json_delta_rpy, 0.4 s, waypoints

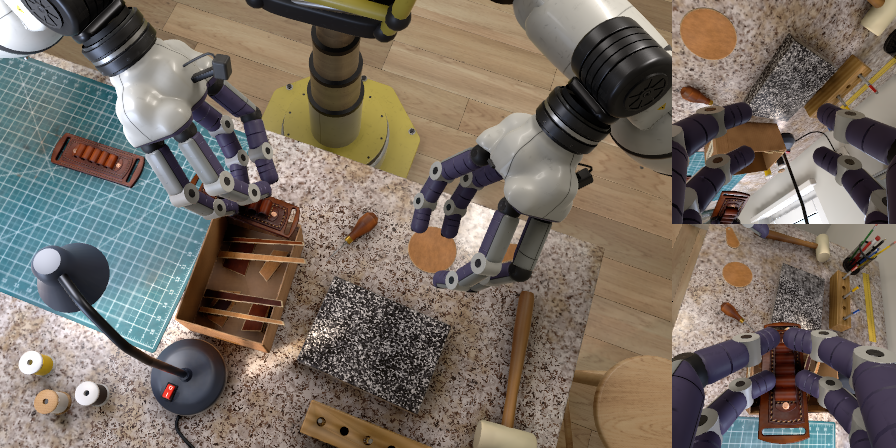R 649 67 264, 23 60 -76, 94 6 33, 3, tips 29 -17 232, 29 12 231, -29 26 235, -29 -23 235. L 639 374 219, 52 -32 -79, 81 48 34, 75, tips 29 51 235, 29 -50 235, -29 -50 235, -29 50 235. Camera 933 288 1072, -31 -9 -95, -30 95 0

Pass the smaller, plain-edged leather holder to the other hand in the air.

{"right": {"position": {"x": -11.3, "y": 144.9, "z": 5.2}, "rotation": {"roll": -3.5, "pitch": -6.7, "yaw": 1.2}, "thumb": {"thumb_x": 0.0, "thumb_y": -0.4, "thumb_z": 0.3}, "index": {"index_x": 0.0, "index_y": 0.0, "index_z": -0.1}, "middle": {"middle_x": 0.0, "middle_y": -11.5, "middle_z": -3.7}, "ring": {"ring_x": 0.0, "ring_y": 11.1, "ring_z": -3.7}}, "left": {"position": {"x": 5.2, "y": -28.4, "z": 0.1}, "rotation": {"roll": 10.3, "pitch": -0.9, "yaw": -13.5}, "thumb": {"thumb_x": 0.0, "thumb_y": 0.3, "thumb_z": 0.2}, "index": {"index_x": 0.0, "index_y": -0.4, "index_z": 0.1}, "middle": {"middle_x": 0.0, "middle_y": -0.4, "middle_z": 0.1}, "ring": {"ring_x": 0.0, "ring_y": 0.4, "ring_z": 0.1}}}
